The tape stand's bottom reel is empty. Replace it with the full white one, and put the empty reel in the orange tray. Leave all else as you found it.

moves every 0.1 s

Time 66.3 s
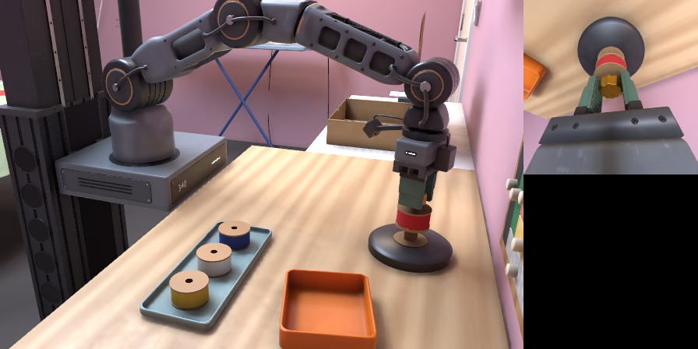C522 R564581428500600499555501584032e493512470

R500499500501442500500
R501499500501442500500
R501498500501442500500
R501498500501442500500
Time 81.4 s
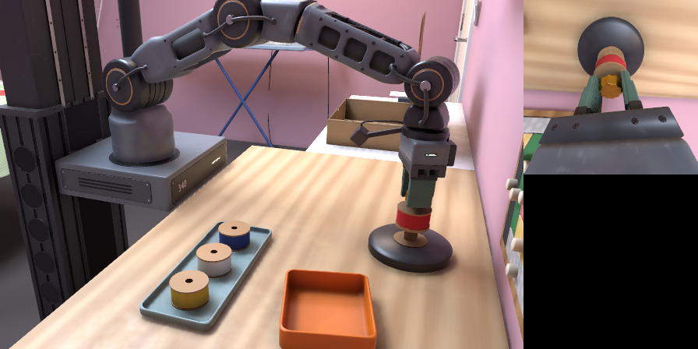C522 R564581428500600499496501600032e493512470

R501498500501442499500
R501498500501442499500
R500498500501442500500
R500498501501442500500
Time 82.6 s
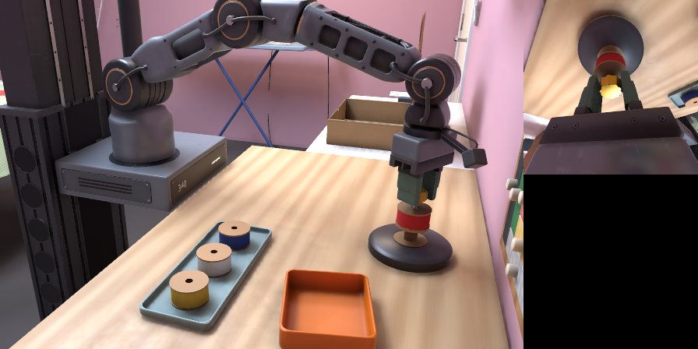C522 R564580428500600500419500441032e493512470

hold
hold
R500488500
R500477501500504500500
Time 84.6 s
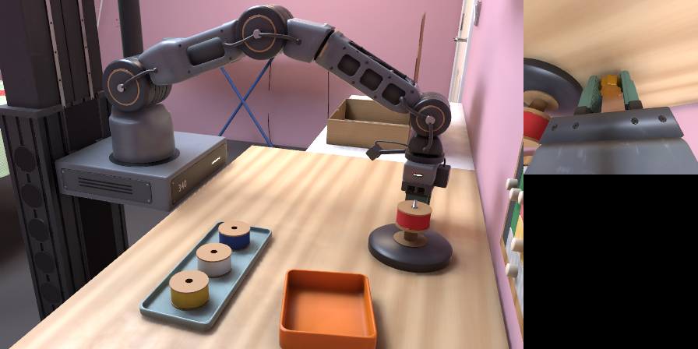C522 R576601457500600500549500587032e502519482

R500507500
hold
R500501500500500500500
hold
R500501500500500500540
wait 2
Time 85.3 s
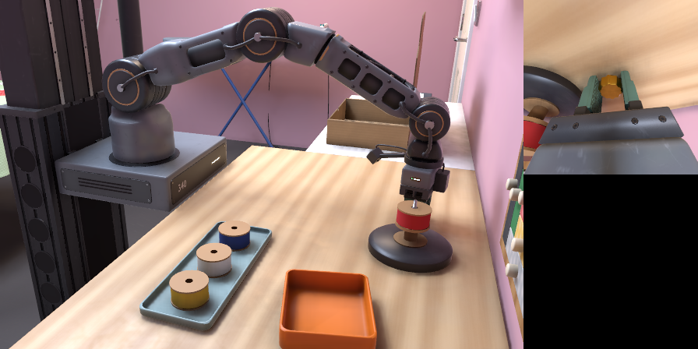C522 R576603457500600500551500586032e502520482

hold
R500501500
hold
hold
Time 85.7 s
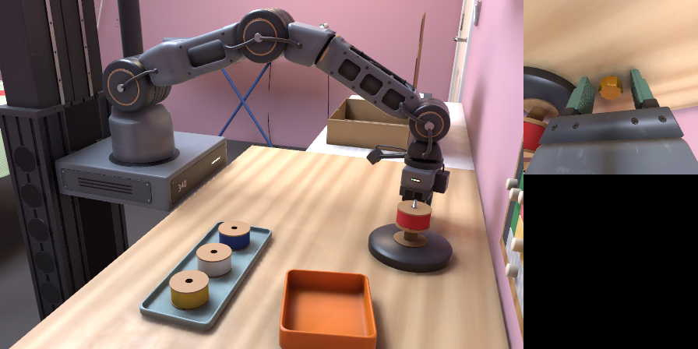C522 R576603457500600500551500586063e502520482

hold
hold
hold
R500498500
R500489500
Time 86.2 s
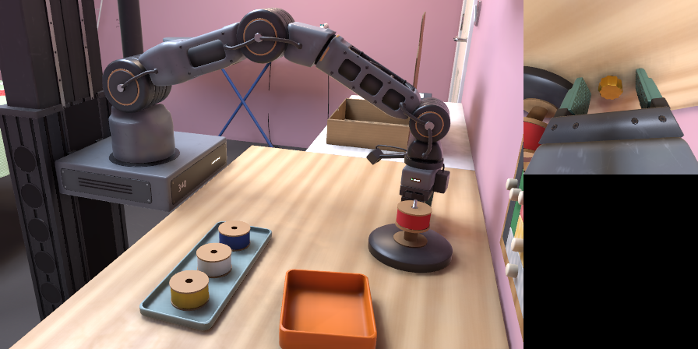C522 R576603457500600500551500586072e502520482

R500478499
R498464495
R496457489
R492456478
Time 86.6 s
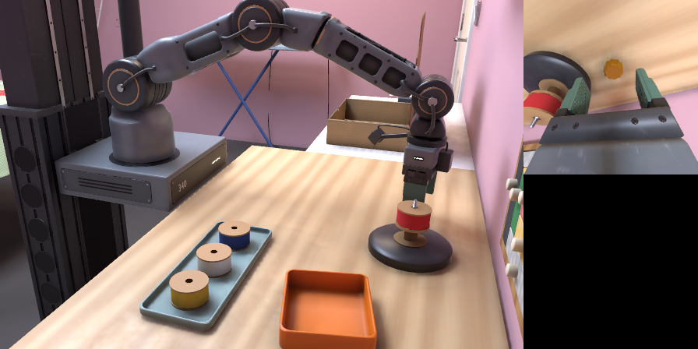C522 R575590455500600500551500586072e499513482

R488463469
R485469462
R483475459
R483483458
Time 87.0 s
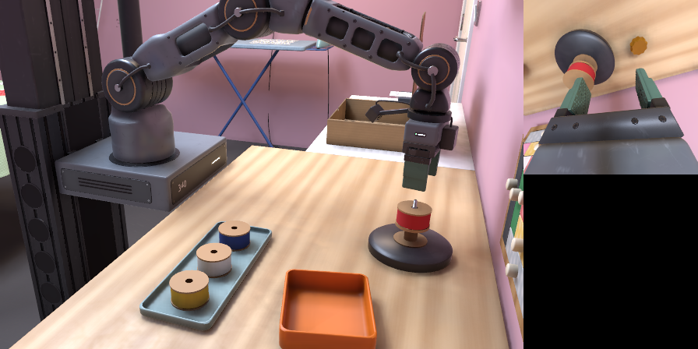C522 R569576441500600500551500586072e494509476

R485491460
R489503472
R494512485
R498511495
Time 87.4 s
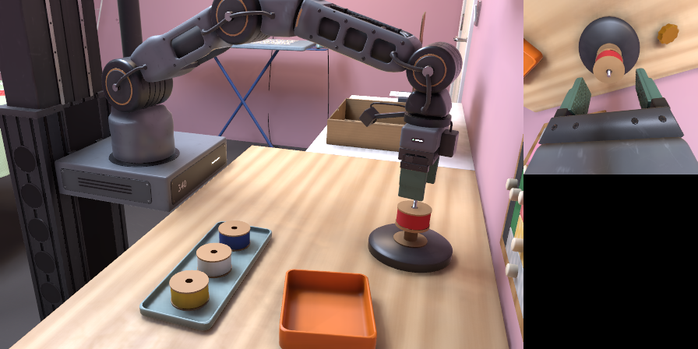C522 R564576429500600500551500586072e493511471

hold
hold
hold
hold
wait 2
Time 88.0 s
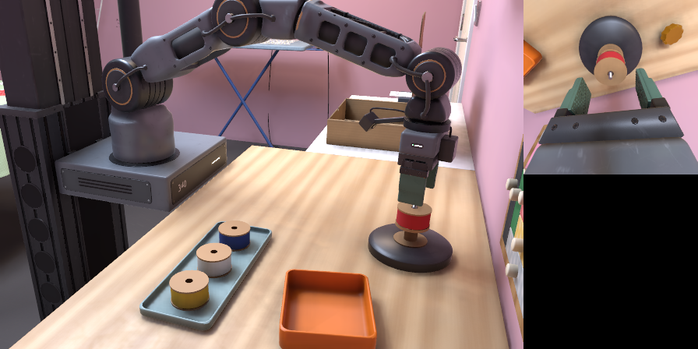C522 R564577428500600500551500586072e493511471

R500511500
R500522500
R499527500
R500523500
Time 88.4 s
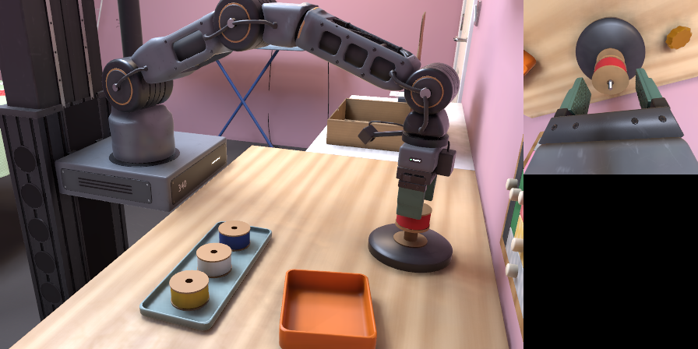C522 R564584428500600500551500586072e494514470

R500514500
hold
hold
hold
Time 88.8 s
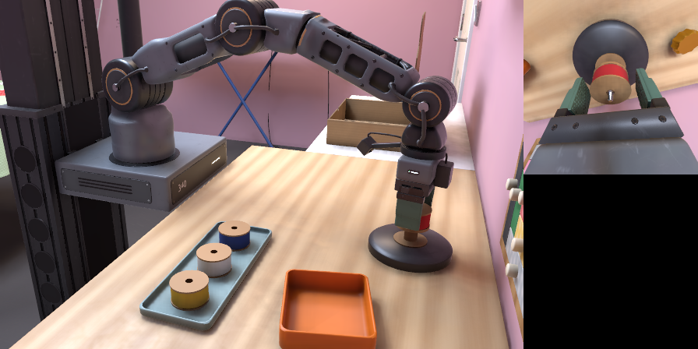C522 R564588428500600500551500586072e494515470

hold
R500500500500500500480
hold
hold
hold
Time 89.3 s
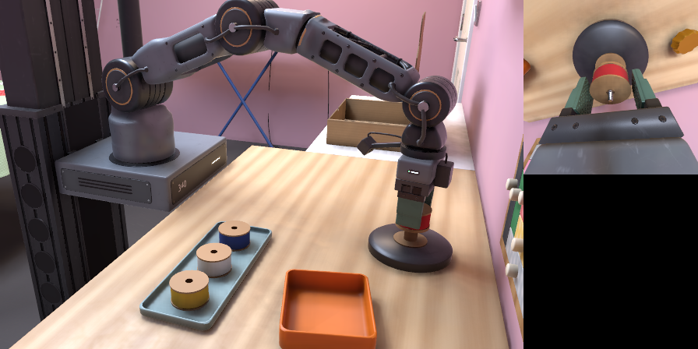C522 R564588428500600500551500586057e494515470

hold
hold
R500497500
R500485500500500500497
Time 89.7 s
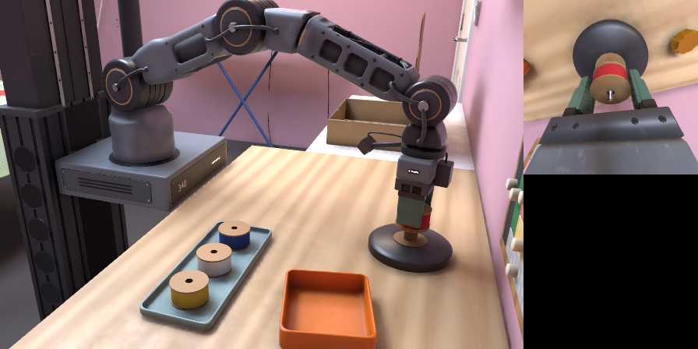C522 R564587428500600500551500586055e494515470

R500471500
R500461500
R499461501
R494473508
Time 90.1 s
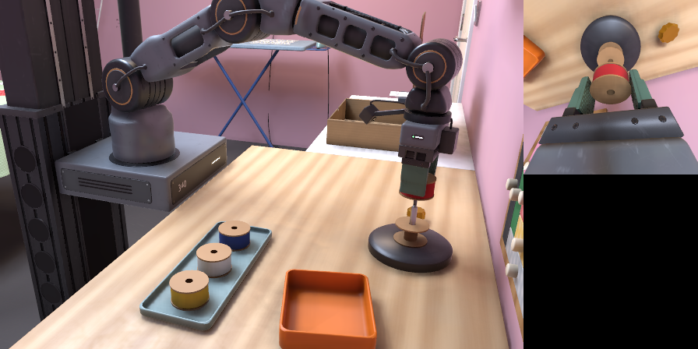C522 R564572429500600500551500586055e492510471

R487488517
R478504528
R472515534500500500497
R470524537500500500497
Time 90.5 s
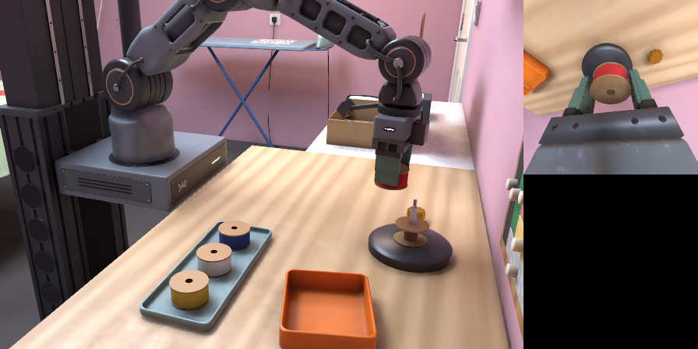C522 R554575440500600500551500586055e486497477

R473530534500500500497
R479539526500500500497
R485545518500500501497
R491543510501500501497
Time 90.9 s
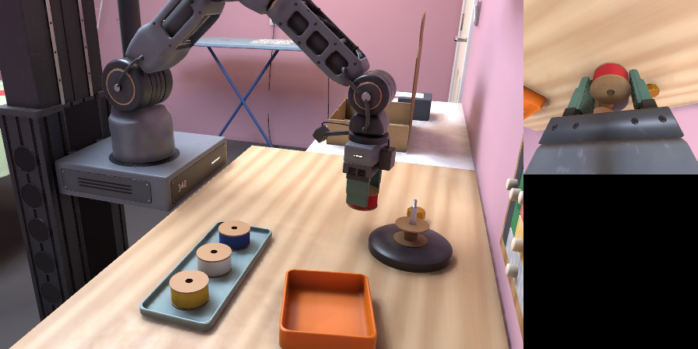C522 R547592450500600499551501586055e484493481

R496536504501500500497
R498525501500500500497
R499516500500500500497
R500506500
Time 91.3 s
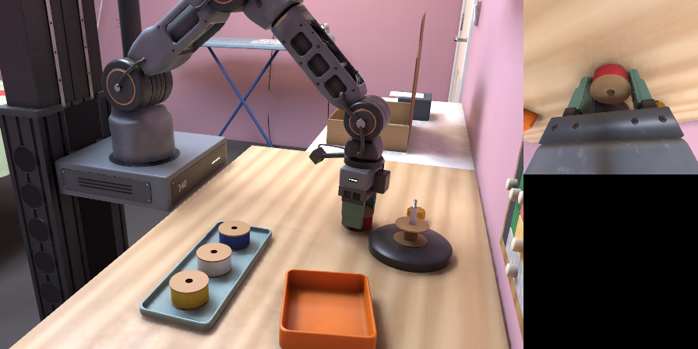C522 R546601451500600500551500586055e487498480

R500502500500500500497
hold
hold
R500500500500500500517
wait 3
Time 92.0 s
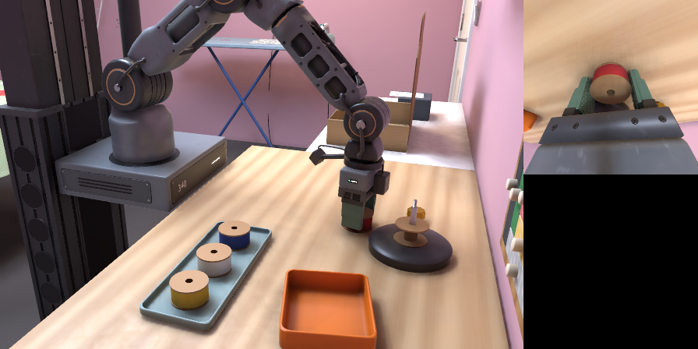C522 R546602451500600500551500586060e488498479

hold
hold
R500494500
R500484500
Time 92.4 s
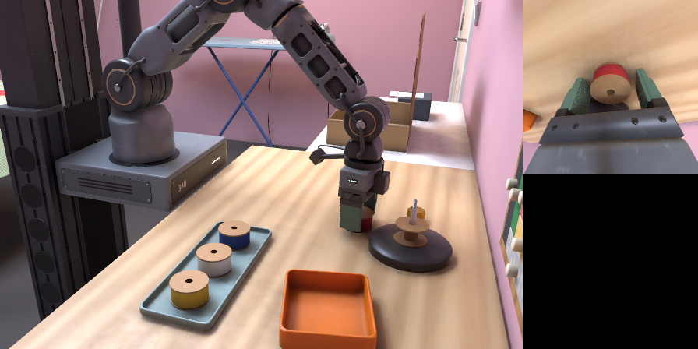C522 R546601451500600500551500586072e487498480

R504474495
R511468486
R519467476
R525468469
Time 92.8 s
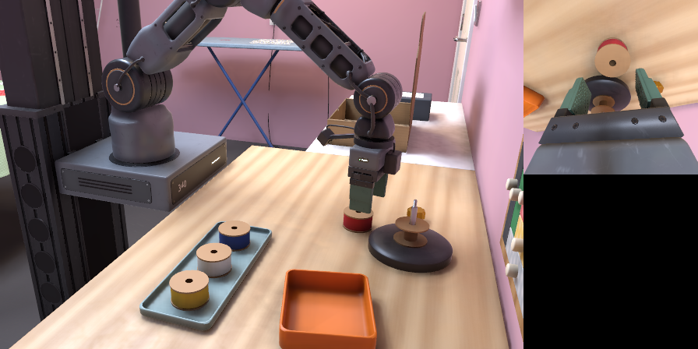C522 R550589446500600500551500586072e486496479

R528471465
R529473464
R525480469
R518491477
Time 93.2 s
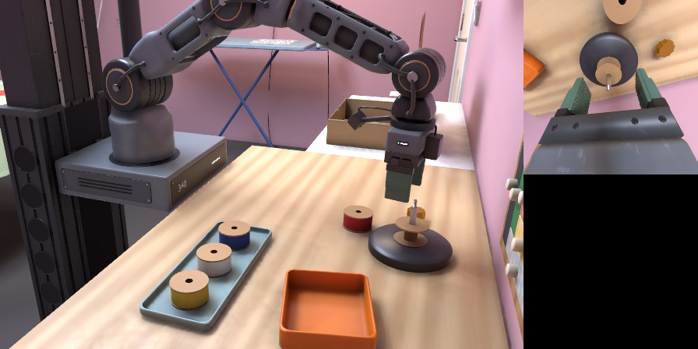C522 R561577432500600500551500586072e491506473

R511499486
hold
hold
hold
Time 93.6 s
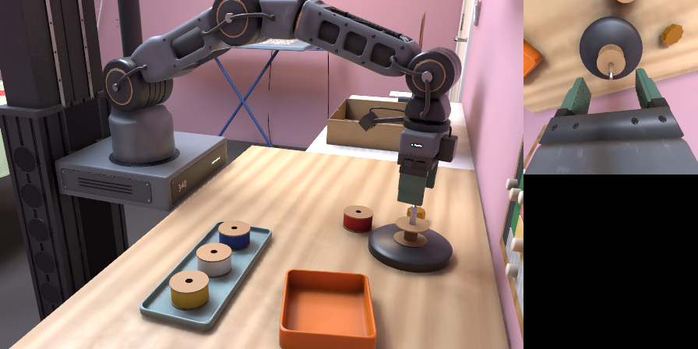C522 R564577428500600500551500586072e493511471

hold
hold
R500500500
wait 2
R501511500
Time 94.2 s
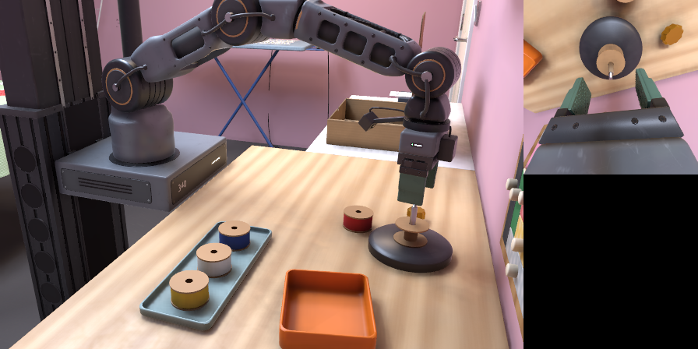C522 R564577428500600500551500586072e493511471

R501522499
R500530500
R500530500
R500527500
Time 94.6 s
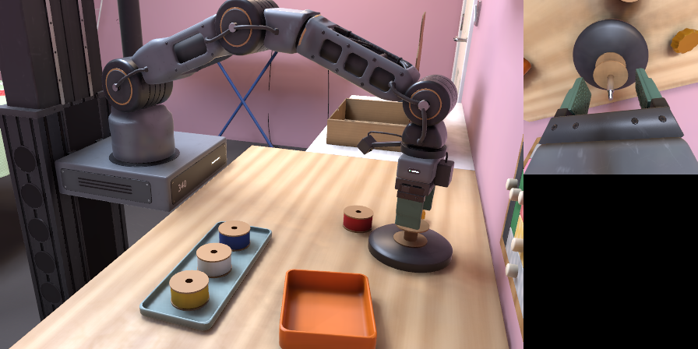C522 R564589428500600500551500586072e494515470

R500523500
R500514500
hold
R500500500
hold
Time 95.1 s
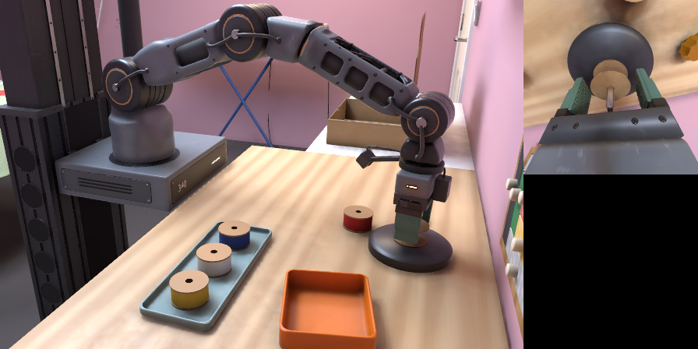C522 R564594428500600500551500586072e495518469

hold
hold
R500500500500500500481
hold
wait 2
